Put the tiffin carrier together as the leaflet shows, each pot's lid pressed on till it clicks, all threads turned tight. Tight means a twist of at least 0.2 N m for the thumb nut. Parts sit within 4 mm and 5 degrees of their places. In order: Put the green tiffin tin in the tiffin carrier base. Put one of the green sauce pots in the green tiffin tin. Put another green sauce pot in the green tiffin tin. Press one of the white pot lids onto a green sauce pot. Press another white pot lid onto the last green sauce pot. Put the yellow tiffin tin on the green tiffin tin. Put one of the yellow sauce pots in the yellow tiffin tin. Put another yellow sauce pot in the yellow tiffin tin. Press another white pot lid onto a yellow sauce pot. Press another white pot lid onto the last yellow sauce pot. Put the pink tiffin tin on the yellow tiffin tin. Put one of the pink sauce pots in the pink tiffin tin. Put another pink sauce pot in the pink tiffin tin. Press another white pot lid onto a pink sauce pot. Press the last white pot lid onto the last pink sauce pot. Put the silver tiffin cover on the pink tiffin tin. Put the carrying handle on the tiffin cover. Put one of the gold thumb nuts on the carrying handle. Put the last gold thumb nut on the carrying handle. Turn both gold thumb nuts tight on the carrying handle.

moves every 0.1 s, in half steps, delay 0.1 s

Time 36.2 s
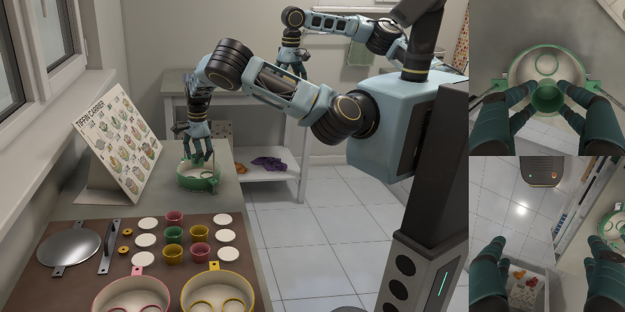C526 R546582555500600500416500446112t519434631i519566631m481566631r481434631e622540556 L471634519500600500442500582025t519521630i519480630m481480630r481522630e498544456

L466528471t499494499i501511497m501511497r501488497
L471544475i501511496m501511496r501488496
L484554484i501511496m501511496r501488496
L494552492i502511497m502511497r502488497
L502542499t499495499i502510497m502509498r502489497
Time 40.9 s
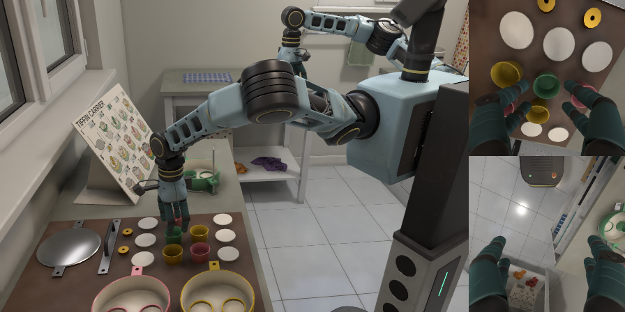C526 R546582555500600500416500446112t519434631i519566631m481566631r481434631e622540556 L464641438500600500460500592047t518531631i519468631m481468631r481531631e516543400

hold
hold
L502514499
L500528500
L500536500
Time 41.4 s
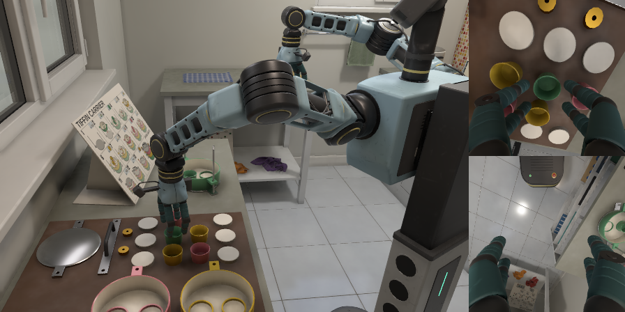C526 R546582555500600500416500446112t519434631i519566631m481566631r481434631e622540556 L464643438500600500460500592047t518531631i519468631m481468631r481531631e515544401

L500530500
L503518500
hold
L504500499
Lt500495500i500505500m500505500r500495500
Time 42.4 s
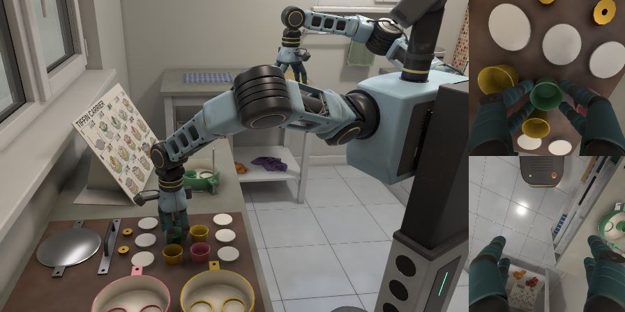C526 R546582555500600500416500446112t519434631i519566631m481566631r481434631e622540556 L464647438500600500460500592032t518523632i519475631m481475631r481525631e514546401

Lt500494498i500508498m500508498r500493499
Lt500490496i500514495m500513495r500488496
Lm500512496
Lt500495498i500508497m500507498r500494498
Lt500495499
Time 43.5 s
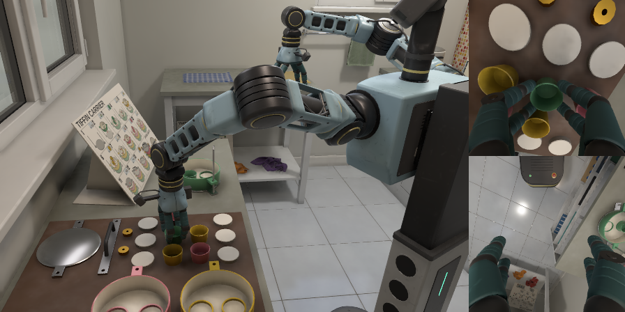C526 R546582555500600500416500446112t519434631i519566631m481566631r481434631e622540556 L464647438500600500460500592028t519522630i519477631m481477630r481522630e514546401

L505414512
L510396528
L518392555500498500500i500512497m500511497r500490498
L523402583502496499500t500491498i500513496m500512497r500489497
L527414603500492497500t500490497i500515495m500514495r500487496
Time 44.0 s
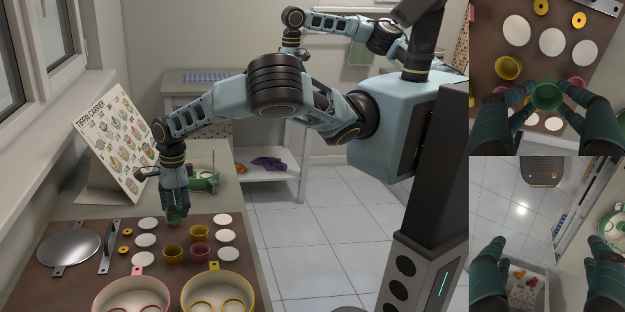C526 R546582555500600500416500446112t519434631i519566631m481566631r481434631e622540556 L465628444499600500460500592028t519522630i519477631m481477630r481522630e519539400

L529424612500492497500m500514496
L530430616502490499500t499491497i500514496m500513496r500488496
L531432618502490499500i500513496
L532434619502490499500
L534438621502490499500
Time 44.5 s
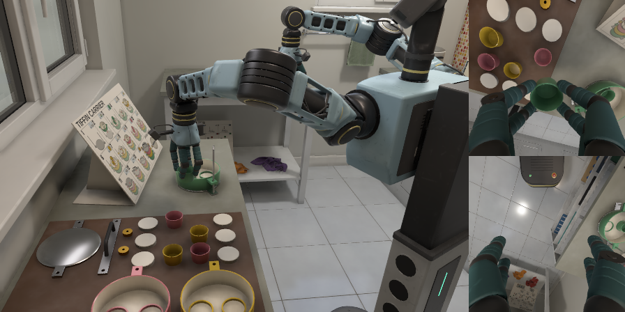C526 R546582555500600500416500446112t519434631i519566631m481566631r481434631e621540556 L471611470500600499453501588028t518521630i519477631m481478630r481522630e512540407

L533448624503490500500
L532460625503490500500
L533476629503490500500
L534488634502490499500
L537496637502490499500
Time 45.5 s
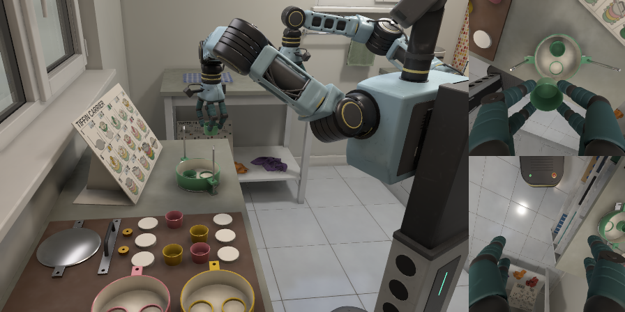C526 R546582555500600500416500446112t519434631i519566631m481566631r481434631e621540556 L485608525500600498443501582028t518521630i519477631m481478630r481522630e503535453

L511620535
L506622513
L504606502
L502582499
L502550499
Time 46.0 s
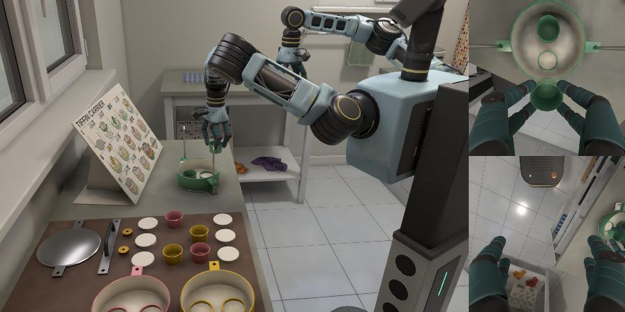C526 R546582555500600500416500446112t519434631i519566631m481566631r481434631e622540556 L486630529500600499442501582028t518521630i519477631m481478630r481522630e500543461

hold
L503506497t500493498i500511497m500511497r500490497
L503500497t500495499i500509498m500508498r500493498
hold
L500498497t500494499m500509498
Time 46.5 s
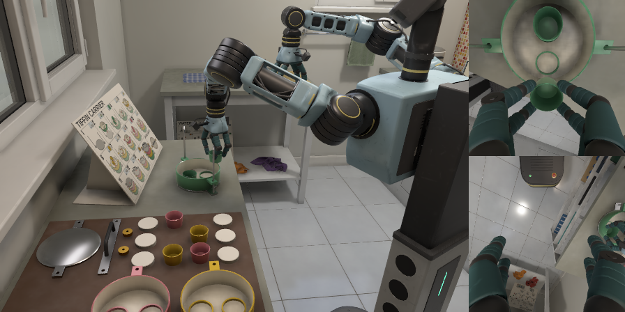C526 R546582555500600500416500446112t519434631i519566631m481566631r481434631e622540556 L486634529500600500442500582028t519522631i519477631m481477631r481522630e499544462

L484502487
L468508475
L461524470
L467542473t500495499i500508498m500508498r500493499
L479554484m500507498r500494499
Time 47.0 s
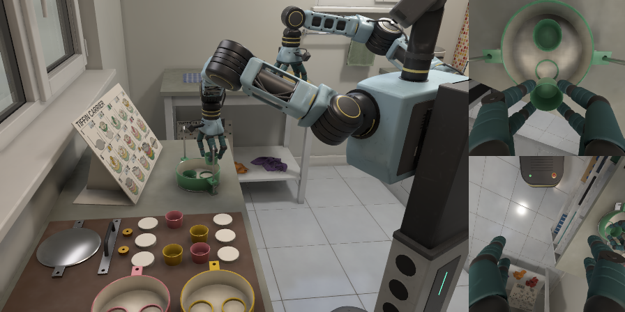C526 R546582555500600500416500446112t519434631i519566631m481566631r481434631e622540556 L481637526500600500442500582029t519522631i519477631m481477631r481522630e498547459

L492554494i500507498
L500544497t500495499m500506498
L503530497i500508498m500507498
L503514497t499496499i501506499m501506499r501495499
hold
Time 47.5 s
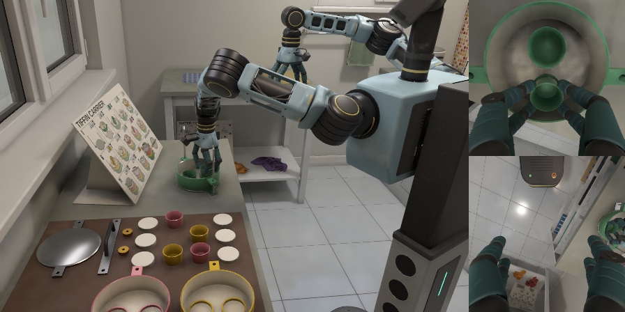C526 R546582555500600500416500446112t519434631i519566631m481566631r481434631e622540556 L478647524500600500442500582029t519522631i519477631m481477631r481523631e497551462

Lm501505499
Lt500496499
L503500500
Lt500497499i500504499m500504499r500497499
Lt500499500i500501500m500501500r500499500
Lt500501500i500499500m500499500r500501500
Lt500503500i500497500m500497500r500503500
Lt500505500i500495500m500495500r500505500
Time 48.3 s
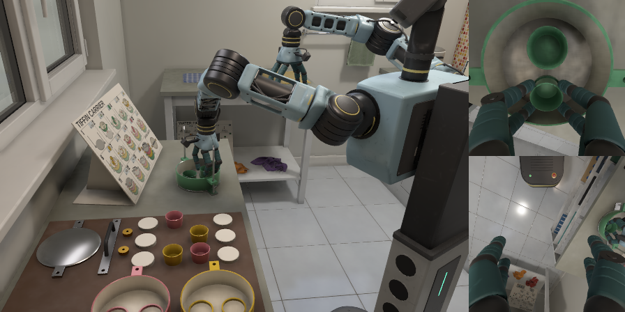C526 R546582555500600500416500446112t519434631i519566631m481566631r481434631e622540556 L478647524500600500442500582033t519524631i519475631m481475631r481524631e497551462

Lt500507500i500495500m500494500r500506500
Lt500504500m500494500
Lm500494500
L504494499t500505500i500495500m500490500r500508501
L504474499m500490500r500509501
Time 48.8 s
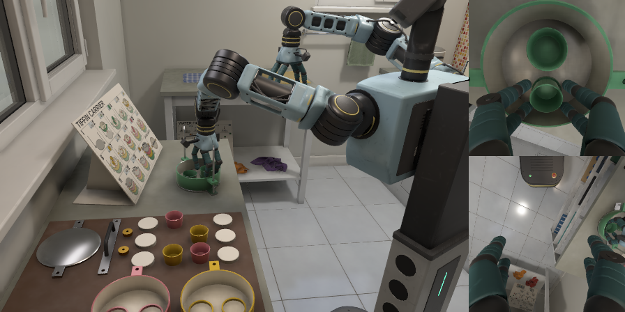C526 R546582555500600500416500446112t519434631i519566631m481566631r481434631e622540556 L478647524500600500442500582044t519530631i519470631m481469631r481530631e497551462

L504448499m500490500r500509500e500488484
L504416499m500495500
L503394500m500502500r500500499
L502378499m500505500r500497500
L503372495
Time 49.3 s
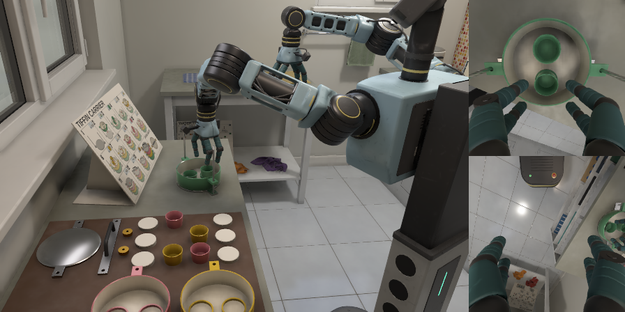C526 R546582555500600500416500446112t519434631i519566631m481566631r481434631e622540556 L478630524500600501442499582051t519534631i519466631m481463631r481536631e498545456

L509374479
L514384457499502498500
L522408424499508498500
L527436399497514500500e503506388
L533464381497520500500
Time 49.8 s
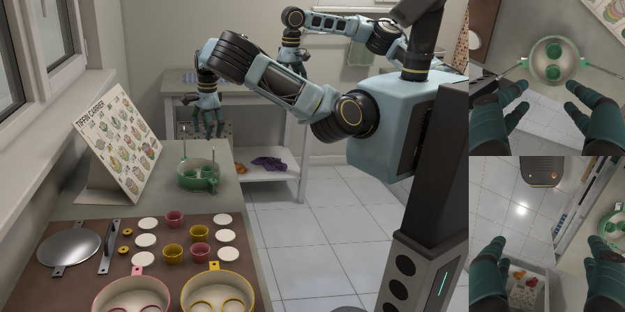C526 R546582555500600500416500446112t519434631i519566631m481566631r481434631e621540556 L482607511500600501446499584052t519534631i519466631m481465631r481534631e500539440

L535484377497522500500
L532496386499522498500
L530500399497520500500
L529504410497518500500
Re497502500 L530516420497518500500e497728469
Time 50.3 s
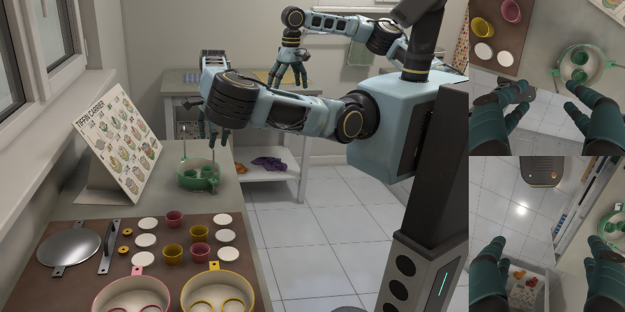C526 R546582555500600500416500446112t519434631i519566631m481566631r481434631e621540556 L487606490499600501458499591052t519534631i519466631m481466631r481534631e499561414

L529530426497518500500e517694480
L524548417494516500500e543612458
L525566411494518500500e562578437
L526582410497520500500e579564423
L524598414497522500500e588548421
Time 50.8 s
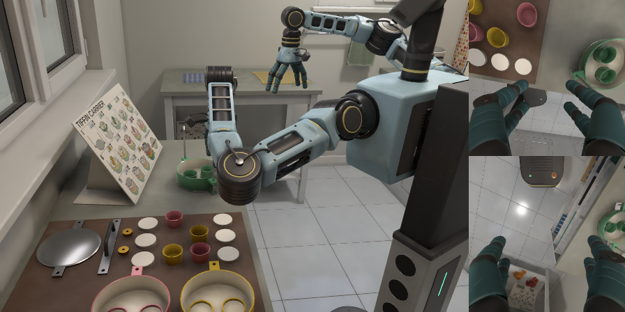C526 R546582555500600500416500446112t519434631i519566631m481566631r481434631e622540556 L492616474500600502471499596052t519534631i519466631m481466631r481534631e508594406

L521604422496520501500e592536426
L517608436496514501500e586530438
L516602450498508501500e575524458
L511586467498504501500
L507564481
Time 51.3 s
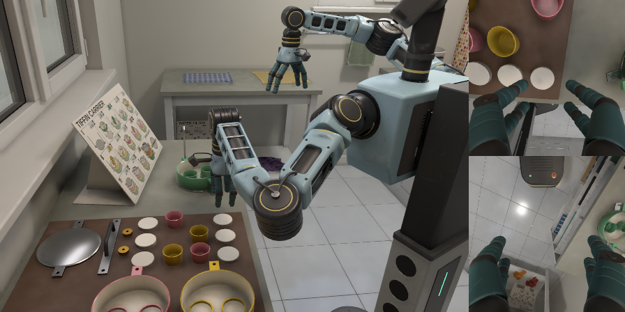C526 R546582555500600500416500446112t519434631i519566631m481566631r481434631e621540556 L495640460500600500481500598052t519534631i519466631m481466631r481534631e526601393

L505536491
hold
hold
hold
L501520502
L500540500
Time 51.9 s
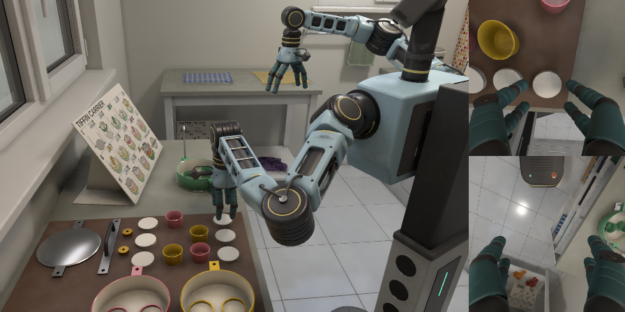C526 R546582555500600500416500446112t519434631i519566631m481566631r481434631e621540556 L495643460500600500481500598052t519534631i519466631m481466631r481534631e528601392

L500550500
L502542499
L502524499
hold
hold
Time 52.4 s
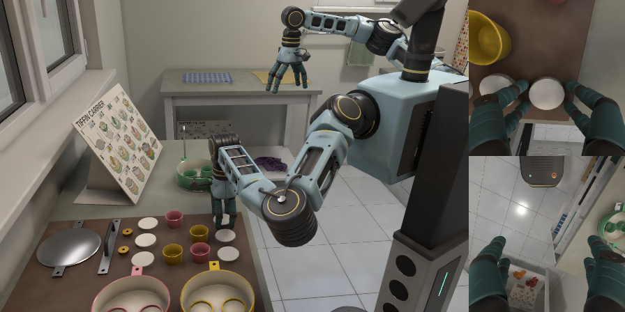C526 R546582555500600500416500446112t519434631i519566631m481566631r481434631e621540556 L495652460500600500481500598052t519534631i519466631m481466631r481534631e529601391

Lt500494500i500506500m500506500r500494500
Lt500488500i500512500m500512500r500488500
Lt500494500i500505500m500505500r500495500
Lt500489497i500518495m500517496r500482496
Lt500480493i500531487m500531488r500469488
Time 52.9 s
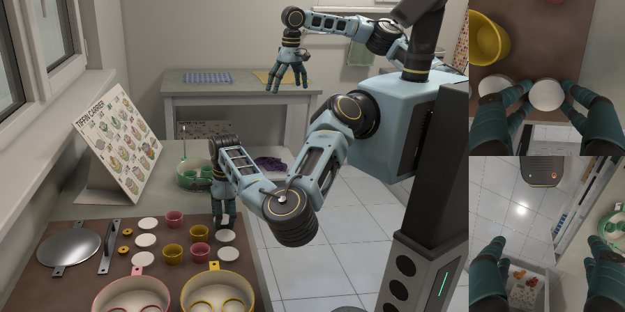C526 R546582555500600500416500446112t519434631i519566631m481566631r481434631e621540556 L495652460500600500481500598038t519527631i519472631m481472631r481528631e529601391

Lt500473488i500540479m500540480r500460480
Lt500475490i500538481r500462481
Lm500538482r500463482
Lt499477491i500537482m500537482r500464482
Lt498478491
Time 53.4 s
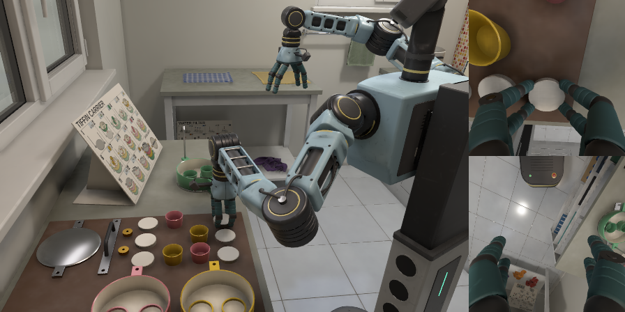C526 R546582555500600500416500446112t519434631i519566631m481566631r481434631e621540556 L495652460500600500481500598033t520524630i519475630m481475630r481525631e529601391

hold
hold
L503474500
L503446500
L499410508
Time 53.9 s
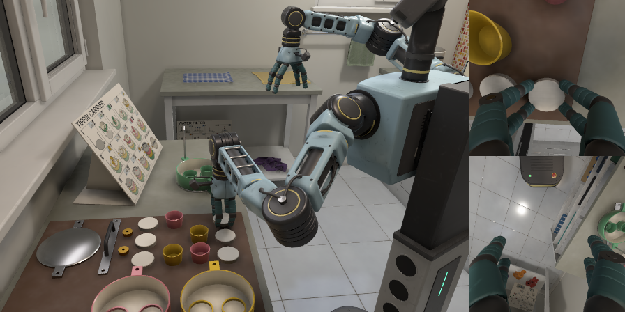C526 R546582555500600500416500446112t519434631i519566631m481566631r481434631e621540556 L495647460500600500481500598033t519524630i519475630m481474631r481525631e529601391

L497388518500498500500
L491378536500494500500e426460531
L485376554499488498500e406436540
L480382569499482498500e396414554
L478386579499476498500
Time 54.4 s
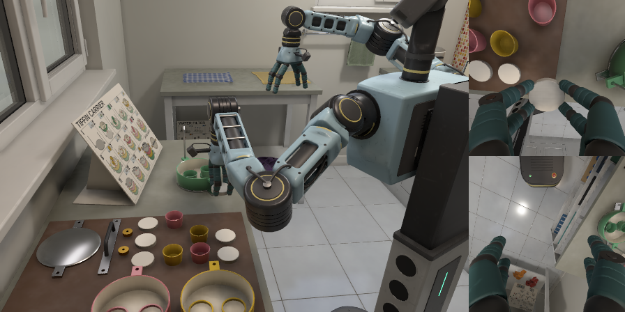C526 R546582555500600500416500446112t519434631i519566631m481566631r481434631e621540556 L491622470500600500474500596033t519524630i519475630m481474631r481525631e514592399

L475396589500476500500
L473408598502474499500
L468436611503476500500
L465462621503474500500
L461484627501476502500
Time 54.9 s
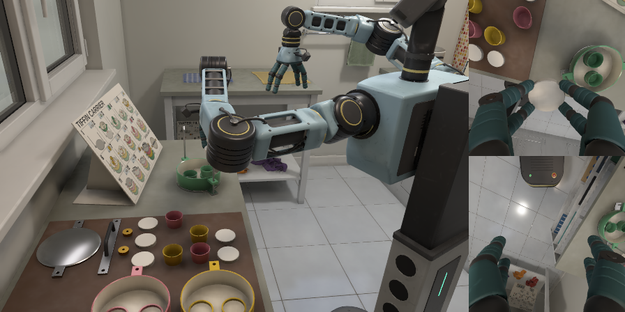C526 R546582555500600500416500446112t519434631i519566631m481566631r481434631e622540556 L485607490501600499458501591033t519524630i519475630m481474631r481525631e498567416

L460496630501476502500
L459510631503478503500e485424628
L464528625504480502500e492450627
L470562601504486502500e497472612
L480594572e504480591
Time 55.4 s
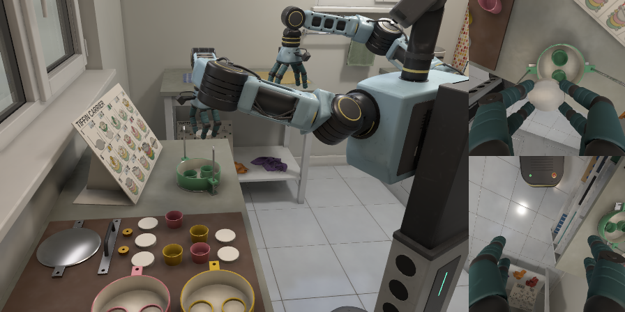C526 R546582555500600500416500446112t519434631i519566631m481566631r481434631e622540556 L476613518501600499444502583033t519524630i519475630m481474631r481525631e495550443

L488616539e504492567
L494622515e503500550
L498608501e500512534
L502584496
L502550496501500502500
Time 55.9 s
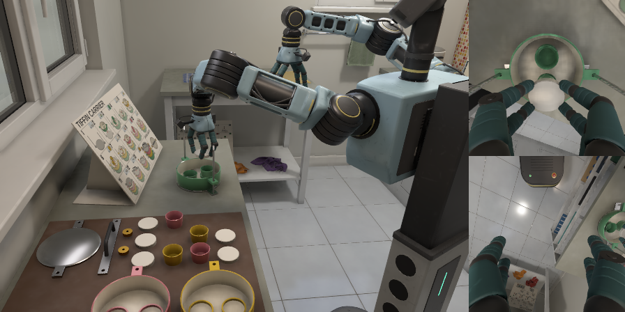C526 R546582555500600500416500446112t519434631i519566631m481566631r481434631e622540556 L475634522500600500443500582033t519524630i519475630m481474631r481525631e496550454

hold
hold
L503500497
hold
hold
hold
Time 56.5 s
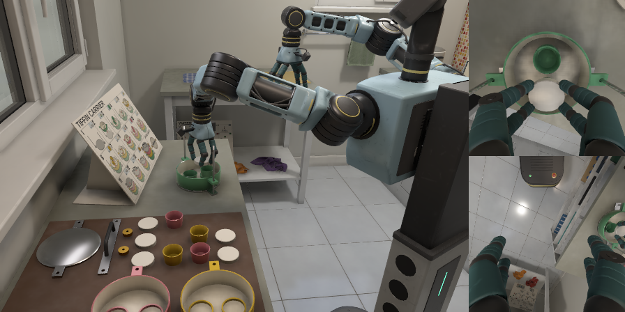C526 R546582555500600500416500446112t519434631i519566631m481566631r481434631e622540556 L475637522500600500443500582033t519524630i519475630m481474631r481525631e495551454

L487500488495498509500
L469504476487498519500
L457514468481498527500i501537482m501537481r501464482
L459526469481500527500
L474532478486500520500
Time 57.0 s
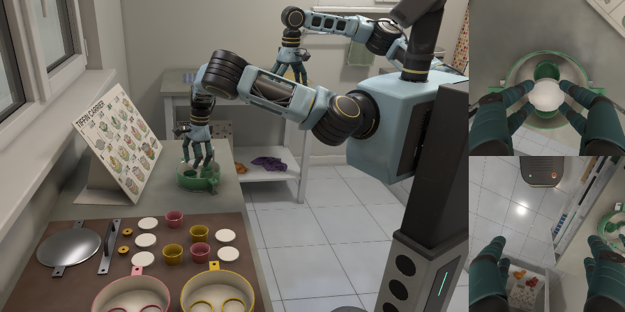C526 R546582555500600500416500446112t519434631i519566631m481566631r481434631e622540556 L468640517486599490442500582033t519524630i519475630m481474630r481525631e496550457

L488532489
L495522494
L496510493500500500500i501537482m501538481r501463482
L494502492508500491500
L496502493514500483500
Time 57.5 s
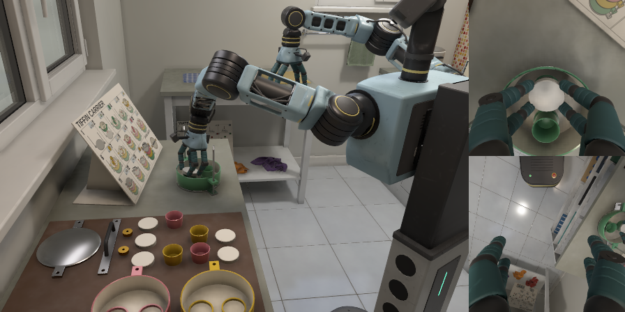C526 R546582555500600500416500446112t519434631i519566631m481566631r481434631e622540556 L466644515485598489442500582033t519524630i519475630m481474630r481525631e496551458

L496504495519500476500
L499506496519500473500t499478492i501537482m501538481r501463482e491518476
L500504497i501537482m501538481r501463482
L503502500508500491500i501537482m501537481r501463482
Li501537482m501537481r501464482
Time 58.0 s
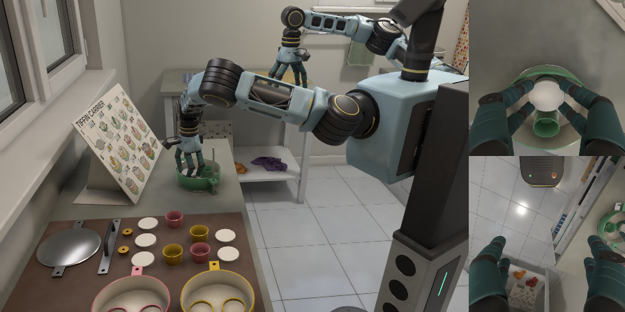C526 R546582555500600500416500446112t519434631i519566631m481566631r481434631e622540556 L465645515500600500442500582033t519524630i519475630m481474630r481525631e494554453

Li501537482m501537481r501464482
Li501537482m501537481r501464482
L503500497i501537482m501537481r501464482
Li501537482m501537481r501464482
Li501537482m501537481r501464482
L503502497i501537482m501537481r501463482
L502506499i501537482m501537481r501463482
L502510499i501537482m501537481r501463482
L503512500i501537482m501537481r501463482
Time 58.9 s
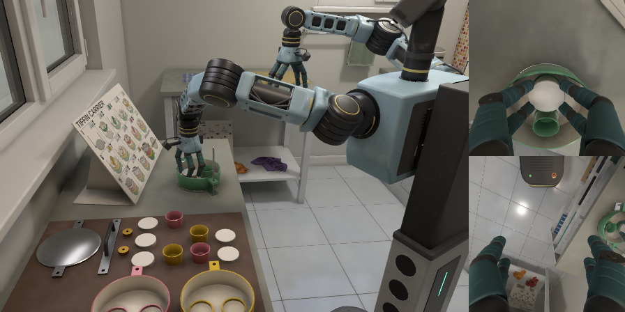C526 R546582555500600500416500446112t519434631i519566631m481566631r481434631e622540556 L465646515500600500442500582033t519524630i519475630m481475630r481525631e494554453

L504516499i501537482m501537481r501463481
L502518499i502537482m501537481r501463481e502502514
Li502537482m502537481r502463481
Lt499476491m500537482r500463482
hold
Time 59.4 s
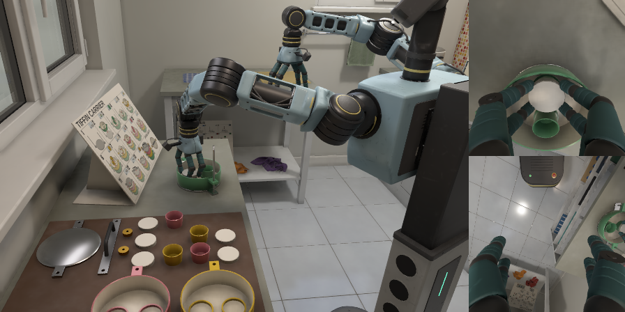C526 R546582555500600500416500446112t519434631i519566631m481566631r481434631e621540556 L465646515500600501442499582033t519524630i519475630m481475630r481525630e494554455

hold
hold
L502516496
hold
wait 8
L499512496
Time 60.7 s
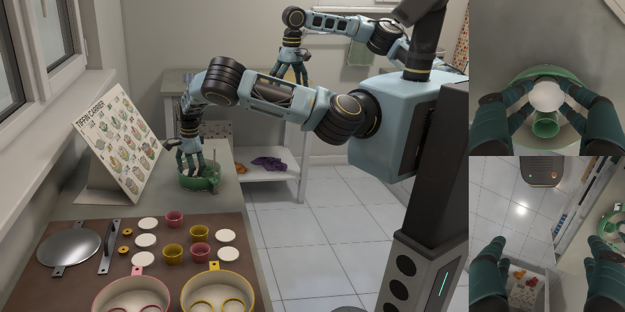C526 R546582555500600500416500446112t519434631i519566631m481566631r481434631e621540556 L466646515500600501442499582033t519524630i519475630m481475630r481525630e494554455

L499506496t499482494i500529488m500529488r500471488
L499502496t500494498i500511497m500510497r500490497
L500496494t500501500i500499500m500499500r500501500
L502474496t500503500i500497500m500497500r500503500
L503448497t500504500i500495500m500496500r500504500
L503412500t499507500i500493500m500493500r500507500
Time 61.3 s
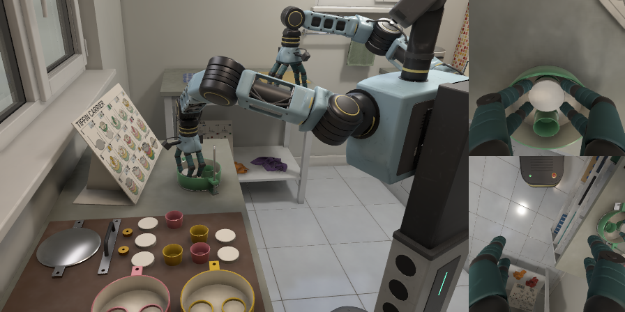C526 R545582555500600500416500446112t519434631i519566631m481566631r481434631e621540556 L465643515500600500442500582040t520528630i519471630m481471630r481529631e495552453

L504386499t499507501m500493501
L504370499t499504501m500497501
L503366495
L496370480499502498500
L489382459499506498500e511478460
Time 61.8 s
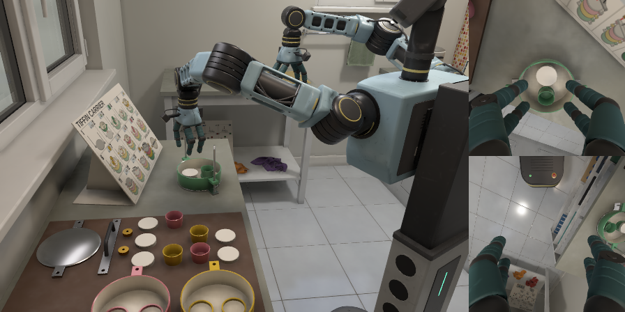C526 R546582555500600500416500446112t519434631i519566631m481566631r481434631e622540556 L465617514500600501443499582052t518534631i519466630m481466631r481534631e498543446

L478424427499512498500i500500501e503502438
L468472399497518500500e497526419
L462518383497522500500
L461542379498526501500
L462556380498526501500
